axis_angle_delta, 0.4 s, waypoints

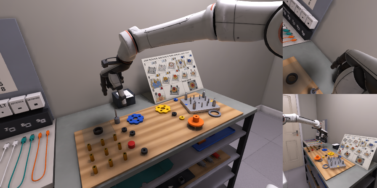R 772 122 961, 6 0 -100, 99 9 6, 91, tips 22 -11 176, 22 139 179, 8 62 105, -14 57 95, -30 55 85. Base. Camera 187 414 1257, 71 -56 -42, -65 -76 -8

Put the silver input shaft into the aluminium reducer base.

position: 0.1 0.0 -3.6; rotation: 0.28 0.22 -0.94 0.8; gripper: 6.2; thumb: 0.0 2.3 0.1; index: 0.0 -1.9 0.0; middle: 0.0 0.0 0.0; ring: 0.0 0.0 -0.1; little: 0.0 0.0 0.0
base: 0.0 0.0 0.0
